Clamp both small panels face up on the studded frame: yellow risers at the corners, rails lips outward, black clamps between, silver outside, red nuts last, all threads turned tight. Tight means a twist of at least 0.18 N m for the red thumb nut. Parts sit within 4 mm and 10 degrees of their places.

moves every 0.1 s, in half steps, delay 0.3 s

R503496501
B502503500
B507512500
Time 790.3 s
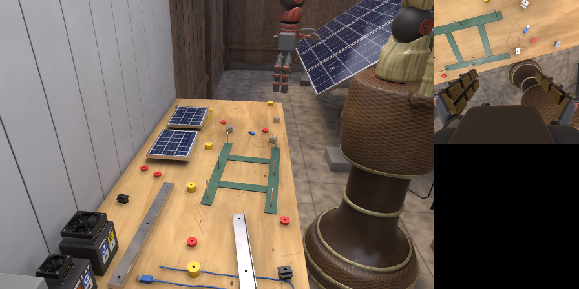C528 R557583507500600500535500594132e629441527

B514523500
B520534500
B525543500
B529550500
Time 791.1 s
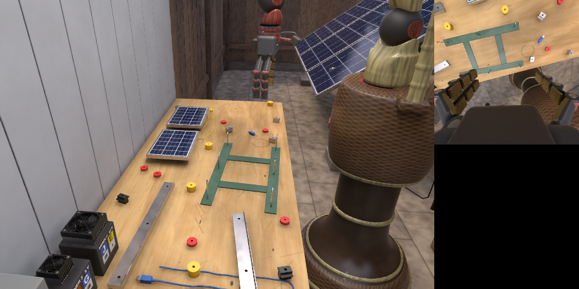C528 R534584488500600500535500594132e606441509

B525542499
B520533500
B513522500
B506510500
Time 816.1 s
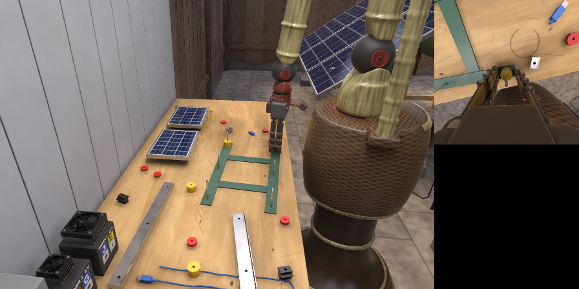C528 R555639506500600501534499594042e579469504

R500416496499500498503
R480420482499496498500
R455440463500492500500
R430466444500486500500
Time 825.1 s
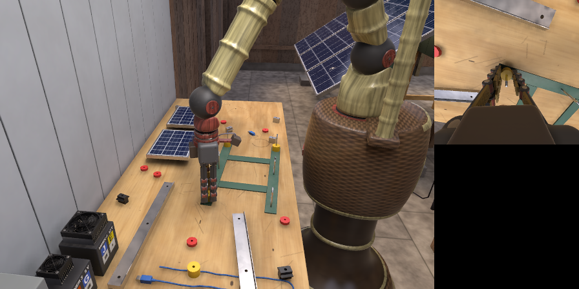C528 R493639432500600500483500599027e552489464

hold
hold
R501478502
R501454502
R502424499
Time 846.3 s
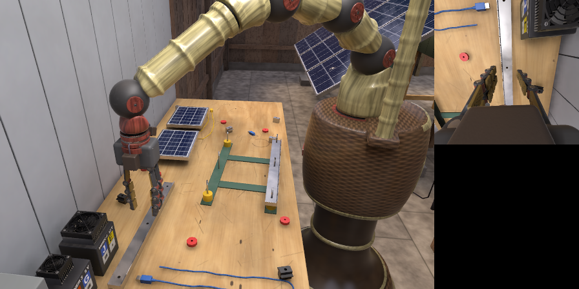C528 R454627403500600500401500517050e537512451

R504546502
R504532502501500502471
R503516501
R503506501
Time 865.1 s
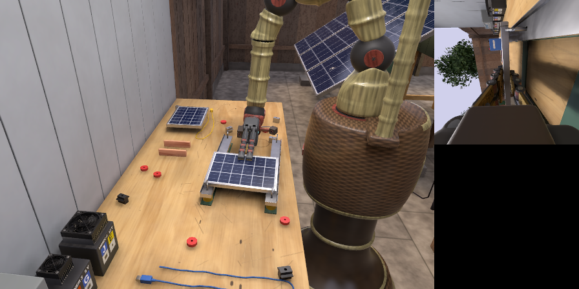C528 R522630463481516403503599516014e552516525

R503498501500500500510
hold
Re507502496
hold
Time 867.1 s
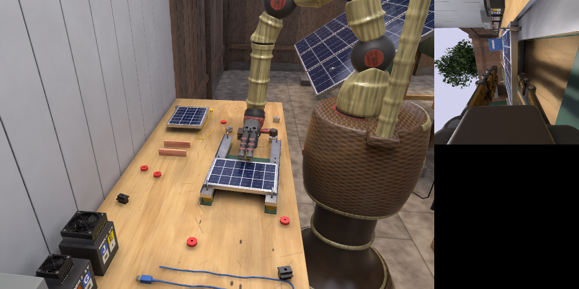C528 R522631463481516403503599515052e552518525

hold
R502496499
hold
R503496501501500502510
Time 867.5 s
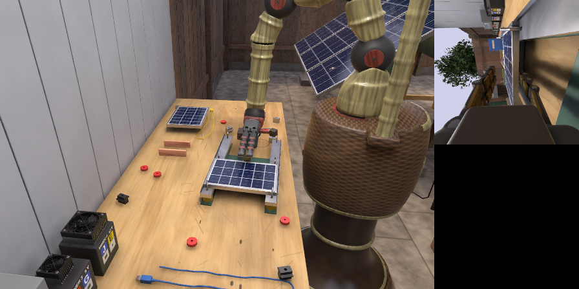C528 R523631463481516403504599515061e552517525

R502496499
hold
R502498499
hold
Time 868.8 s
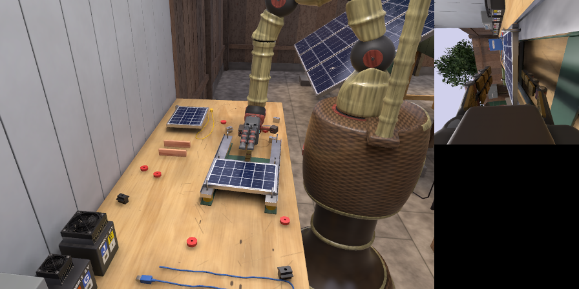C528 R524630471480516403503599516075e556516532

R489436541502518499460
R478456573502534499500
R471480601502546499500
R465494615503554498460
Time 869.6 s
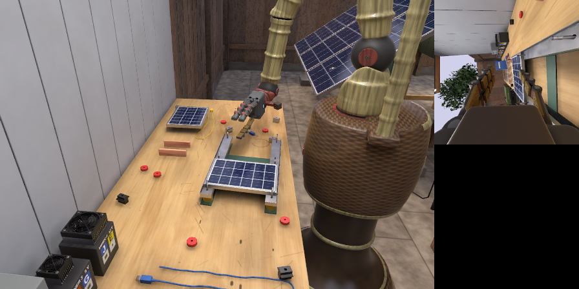C528 R518615497450519415510598516059e572500541

R464500621503558494500
R464498621504558495500
R466500620504558495500
R464500621501560495500
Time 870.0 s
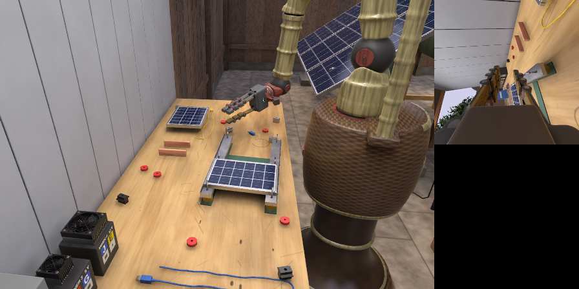C528 R509615525418523447520597512033e582497546

R465500618501558495500
R470514603501552495500
R478532585501544495500
R486558552501528497500
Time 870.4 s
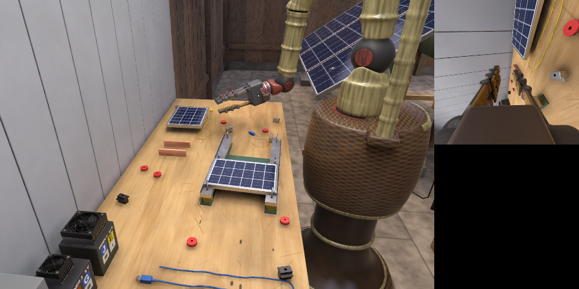C528 R502615551405527485527596503033e583495544

R494574525502514499500
R500568504
R502548499
R502524496
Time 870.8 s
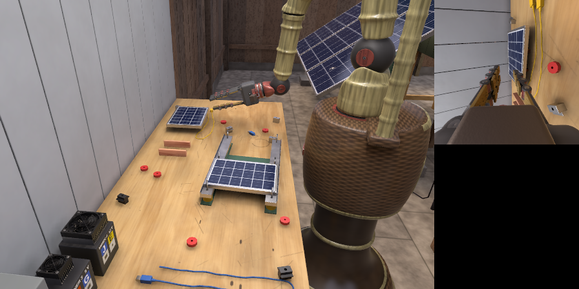C528 R497624566405529509529596496033e577504547

hold
hold
hold
hold
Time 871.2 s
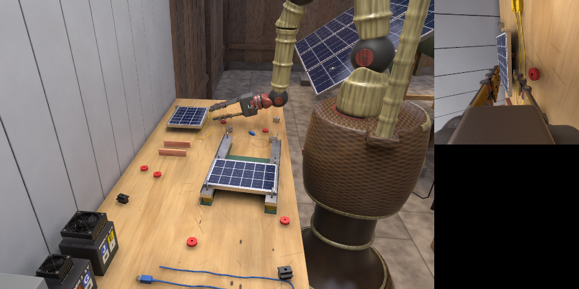C528 R497633567405529511529596496033e575510549

hold
hold
R501498497
hold
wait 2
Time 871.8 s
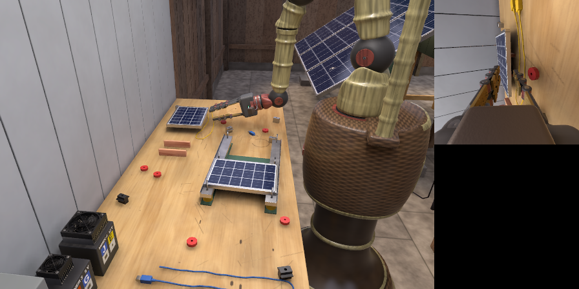C528 R497633566405530511529596496033e574510548

R487500501
R474506503
R465510504
R467510503
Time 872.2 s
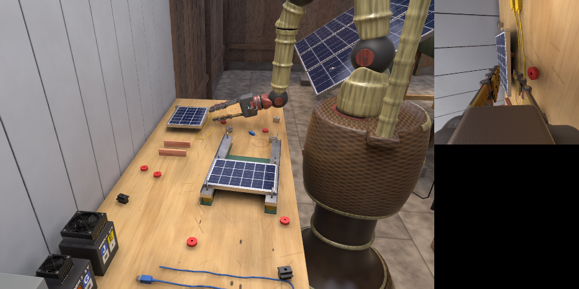C528 R496634566405529511529596496033e574510548

R467506503
R469506502
R467506503
R470506504
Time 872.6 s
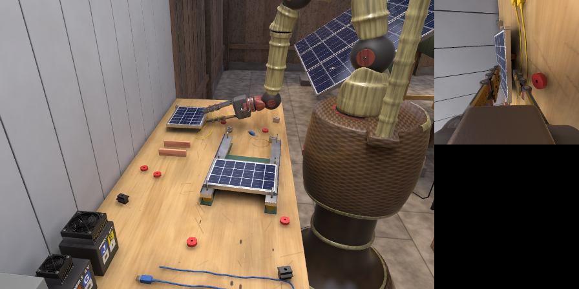C528 R488636567405530511529596496033e569513548

R474502503
R481498499
R490496499
R498496501
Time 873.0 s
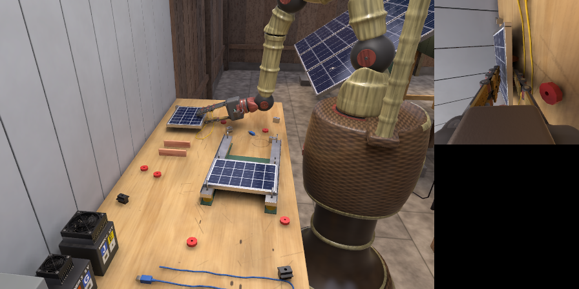C528 R481638568405530511529596496033e566516547

hold
R503496501500500500467
hold
hold
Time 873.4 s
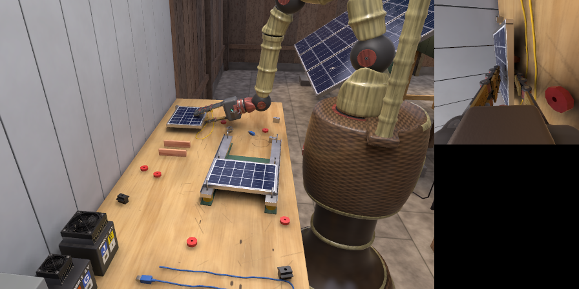C528 R480638568405530511529596496033e565516547

hold
hold
hold
hold
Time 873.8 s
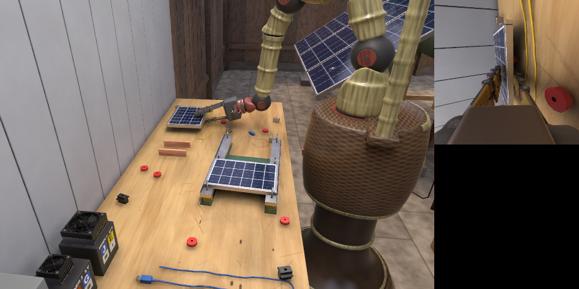C528 R480638568405530511529595496025e565516547

hold
hold
hold
R502504499
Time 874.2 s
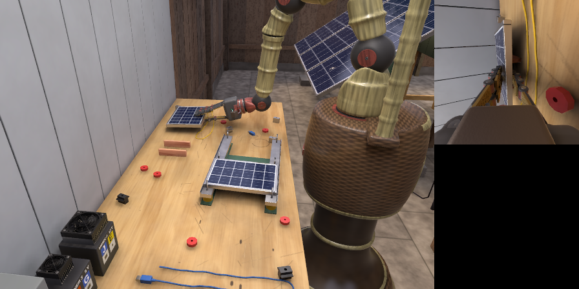C528 R480637568405528511527596497021e565516547

hold
hold
R503496498500502500500
R503486498500502507500
R503482498501500513500
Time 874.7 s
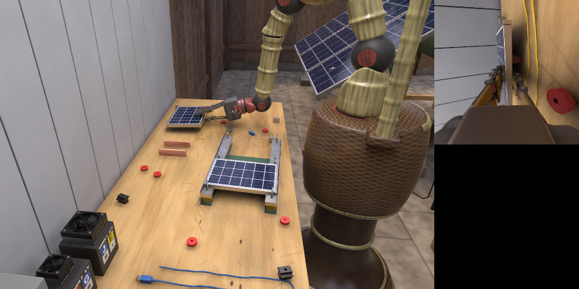C528 R480637568404527511527596497020e565517547

R504484500502500515500
R506492499500500507500
Re508506490
R502490499500500500500
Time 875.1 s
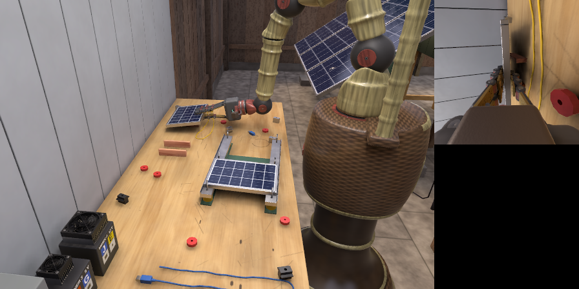C528 R480635568402517512517599498014e565521548

hold
R502490499
R503476498e508488493
R508458498e518476487
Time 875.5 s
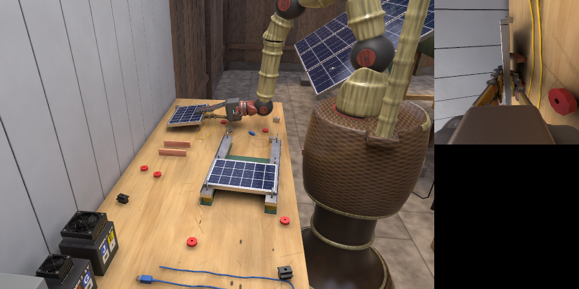C528 R480634568402517512517599498014e566520547

R510436494501498502500
R515426486500492504500
R529442462500476504500
R545466439500458504500
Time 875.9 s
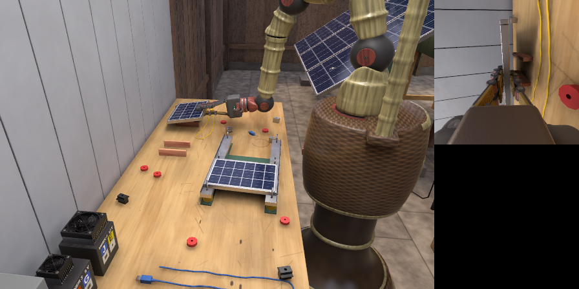C528 R482627568402517511517599498014e570514545

R557486423500448504500
R561494418499446505500
R562498415499446505500
R562496415499446505500
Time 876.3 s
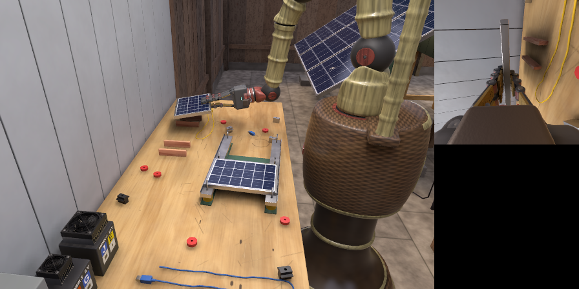C528 R490619556402516485516599502014e577507548

R563496414498446504500
R565496413498446504500
R565498413498446504500
R564498416498446504500
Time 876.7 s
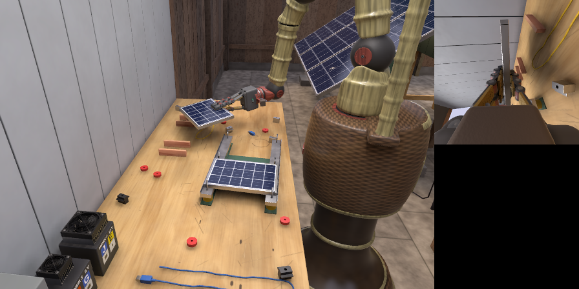C528 R503619539416514448512599507014e579509554

R564498416497444502500e475520496
R564496416495444503500
R564496416495446503500
R561496422497450502500
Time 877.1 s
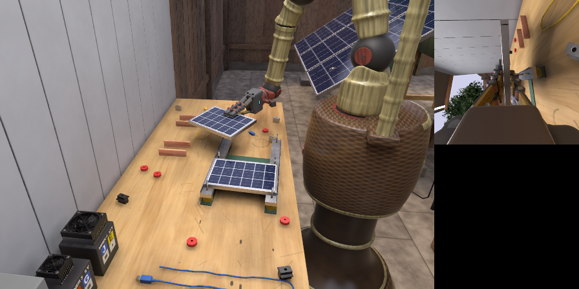C528 R516619521443512419507599510014e576510555

R550498438497460502500
R534496459497472502500
R519496477
R509496492497496499500
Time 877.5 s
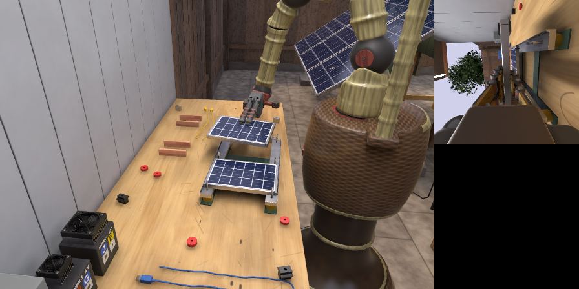C528 R527619507472511405503599510014e571512552

hold
hold
R503512501
R503528501497500499500
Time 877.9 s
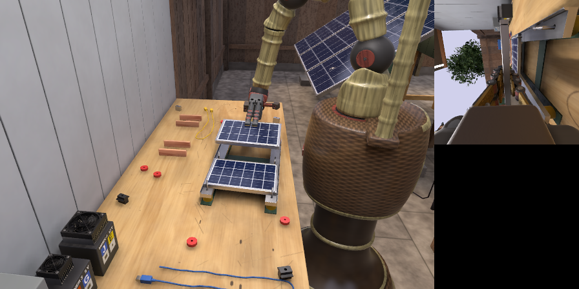C528 R530619503480510402502600509014e568512550

R504540500
R502544499
R503540498
R501530497
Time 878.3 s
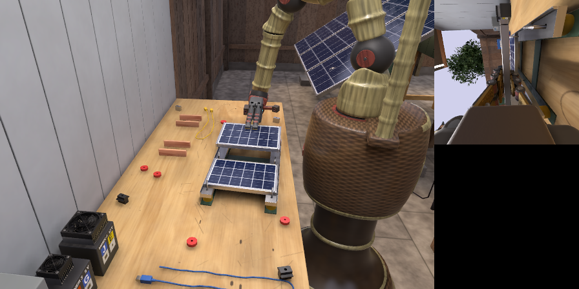C528 R530624503481509402503600509014e566518552

R501522497
R501514497
R503506498
hold
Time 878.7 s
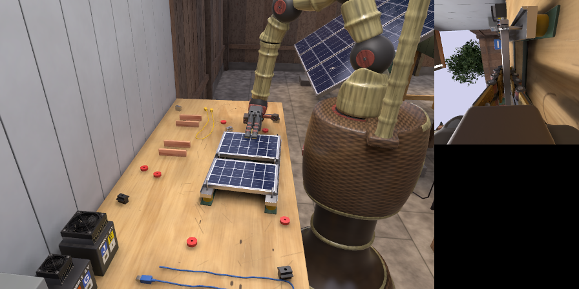C528 R530632503481509402503600509014e564525554

hold
hold
R501498502501498497540
R501498502501498497540
R503498501502500499540
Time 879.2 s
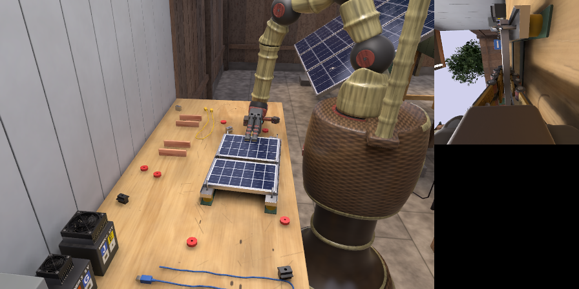C528 R530634503480508402502600508014e563526554

R503498501502500499540
R502496499502500499536
hold
hold
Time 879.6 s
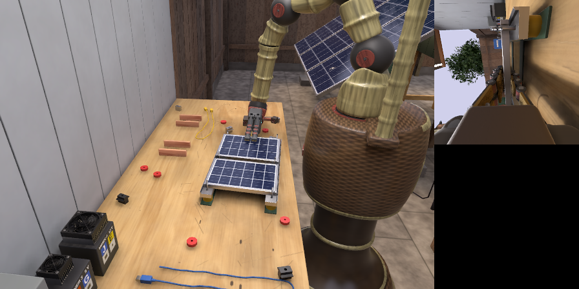C528 R531634503481509402502600509023e563526554

hold
hold
hold
R506496518
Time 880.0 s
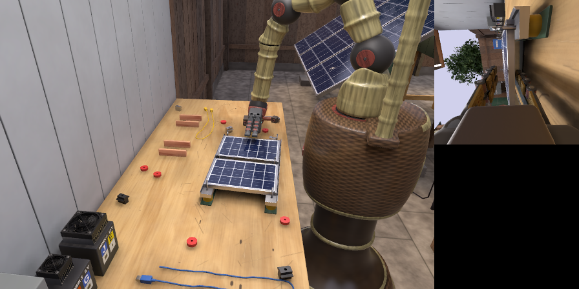C528 R530634503481509402502600509055e563526554

R510494536
R511492554
R514486559
R510466545
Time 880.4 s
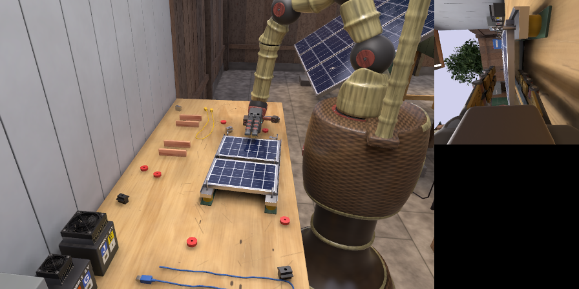C528 R531634504481509402502600509055e564526555

R504446519500502500496
R492436482503510498500e524440465
R481436451508518498500
R466452418514528496500
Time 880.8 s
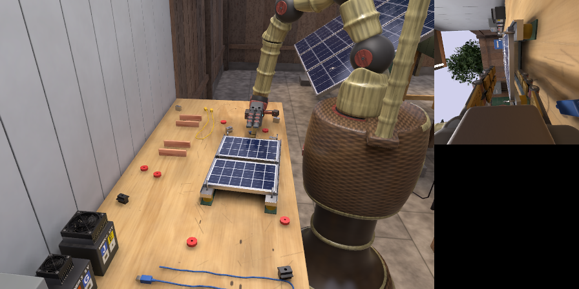C528 R533629516481509402502600509055e569521560

R454470397518538494500
R449478389518542492500e522426392
R451480392517542490500
R458482400517540490500
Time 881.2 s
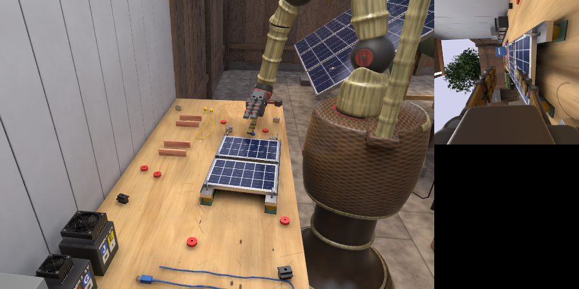C528 R528618507469516406506599515051e573508550

R463484408515538489500
R465484416513534490500
R467484424511530491500
R468484426510530489500e542466413
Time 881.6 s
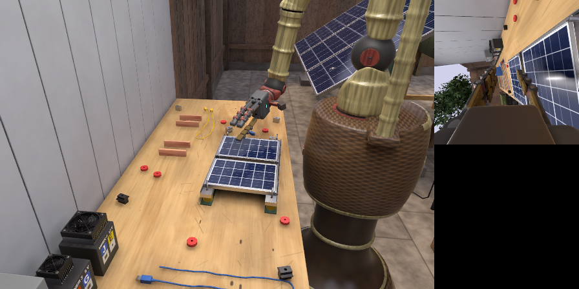C528 R516614481442532425520595525051e580489520

R468484426510530489500e550470420
R470484425509530488500e546474429
R470484425509528488500e536478439
R475486413505526481500
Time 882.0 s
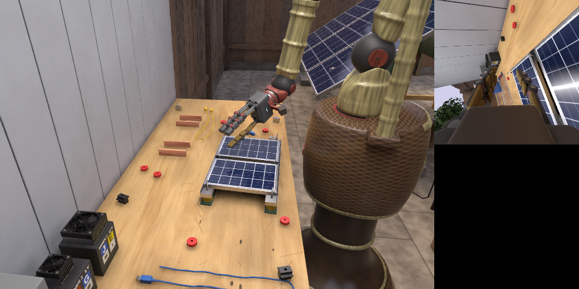C528 R508612465430543443534590527051e588481501

R484488393504522472500
R501492379503512461500
R520496375502502455500
R532500380501500453500
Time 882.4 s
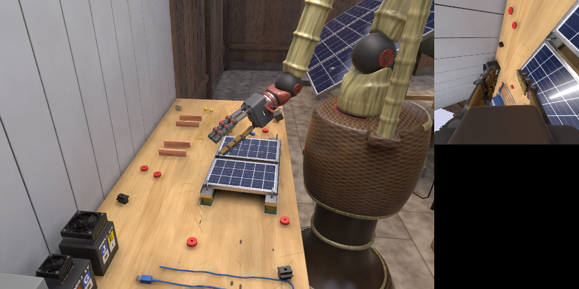C528 R502610447426555461550584523051e595476489

R536502384503500454500
R542504385506500455500
R549504386510502457500e475510438
R557506383514502461500e477518433
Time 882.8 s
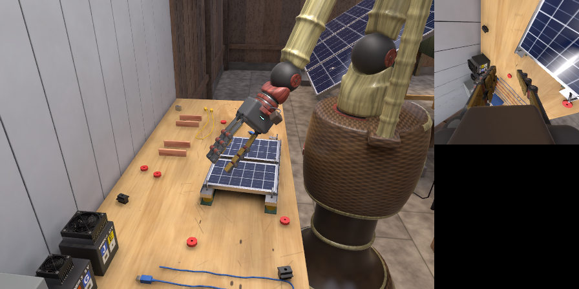C528 R505610424443574464572566522051e594472482

R562506387517504465500
R563506394517506465500
R566510399520506467500
R568516402522506471500
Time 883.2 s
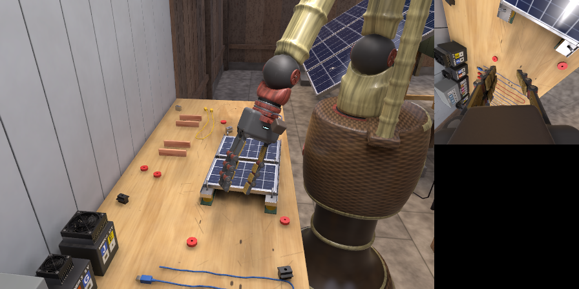C528 R516611397471592473590536524051e589474465

R571524407524506474500
R559544426521504481500
R541568451514504487500
R522570478508502493500
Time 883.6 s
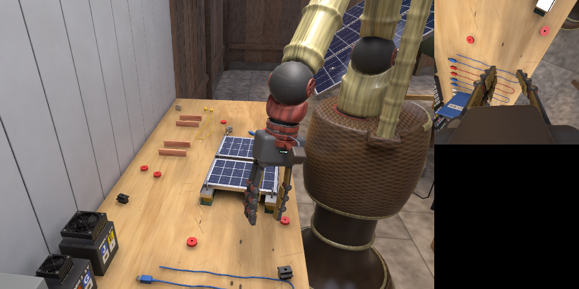C528 R530614375492599490597511523051e584482446

R508554493
R500528500
hold
hold
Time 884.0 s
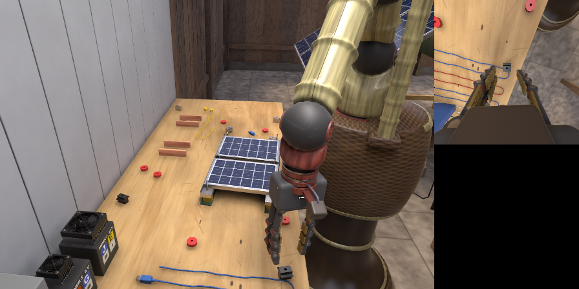C528 R537628365500600501598500521051e581493434

hold
R503498501
hold
hold
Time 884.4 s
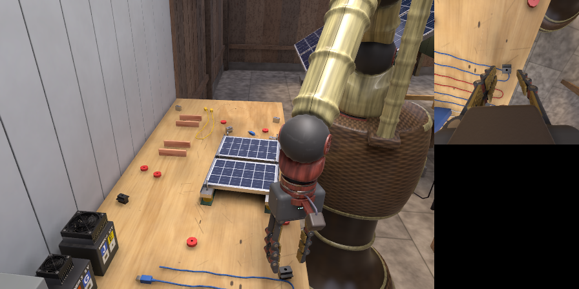C528 R537630365500600500598500521051e581494434

R504496502
hold
hold
R501510502500502500492
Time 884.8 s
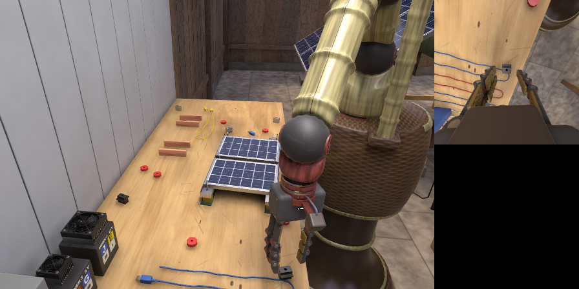C528 R537631365500600500598500521051e581494434

R501526502
R502534503
R504530502
R504518502
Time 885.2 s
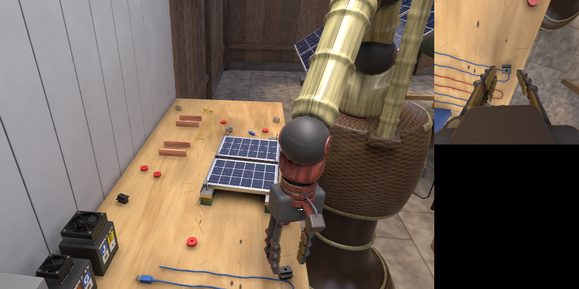C528 R537633365500600500598500521051e580496433

R503506501498500501466
hold
hold
hold
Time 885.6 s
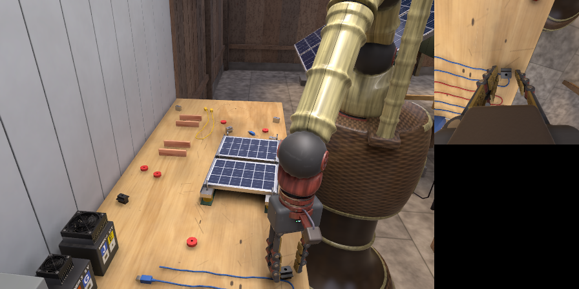C528 R538638365500600500598500521040e579498432

hold
R502480503
R503462510500502500500
R504444535500504500500
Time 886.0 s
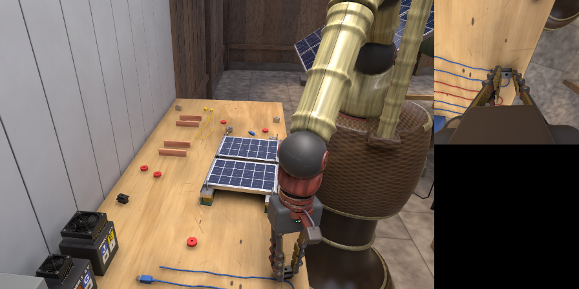C528 R538638365500600500598500521027e579498432

R508438565500508500500
R510442592500510500500
R511454607502512499500
R512462616502514499500
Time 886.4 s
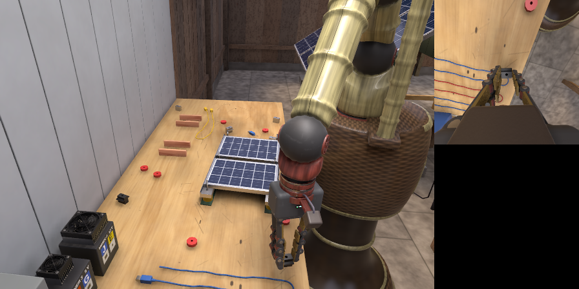C528 R538629372500600499598501517026e582489439

R512464616502514499500
R513466617503514498500
R513470617504514500500
R512480620503514501500
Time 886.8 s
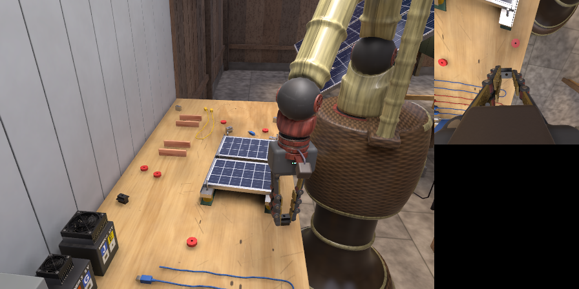C528 R540621396500600498600500508026e587477455

R513490622502512499500
R513496622502514499500
R512498620503514501500
R512498620503514501500
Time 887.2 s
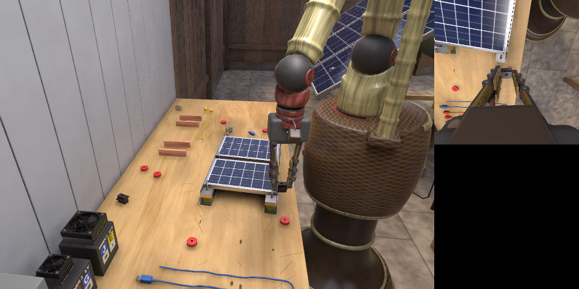C528 R543617421500600498600500498026e593469471

R512498620503514501500
R512502616504512500500
R510504605504512500500
R509504578503510501500
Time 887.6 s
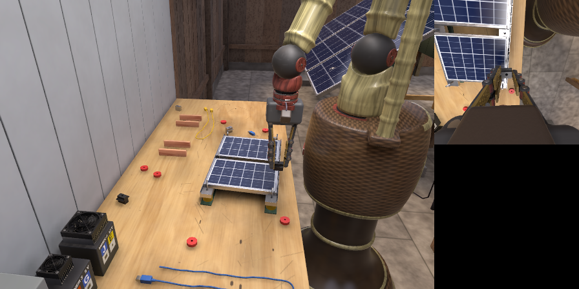C528 R545617446500600498599500487026e598465484

R507504552503506501500
R502500524
R502500508
R501498502
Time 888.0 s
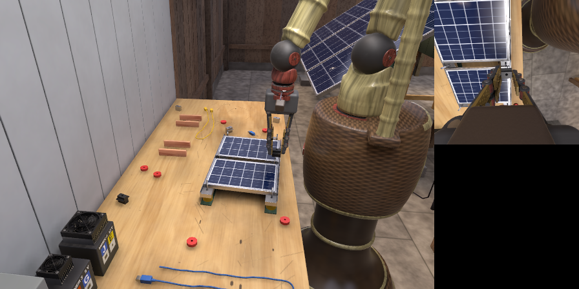C528 R546618464500600499598500480026e601463490

hold
hold
hold
R503504501
